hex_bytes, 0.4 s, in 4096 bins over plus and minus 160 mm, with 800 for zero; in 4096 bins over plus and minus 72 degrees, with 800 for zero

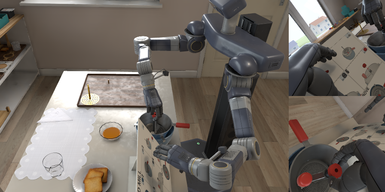R 69 811 918, 0 100 1, 38 1 -93, 24, tips 15 29 124, 24 67 125, 6 68 125, -10 40 62, -21 39 56. L 115 771 611, -29 87 41, 70 48 -53, 96, tips 15 12 123, 21 -106 124, 4 -106 125, -13 -107 122, -28 -104 102. Base. Camera 992, 1 61 80, 100 -2 0

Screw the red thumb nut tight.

80C8048068037FFBC9E8A8008008008008008008008008008028047DC7F88097DF7FE8067FF800800800000800800800800800800800800800800800800800800800800800800
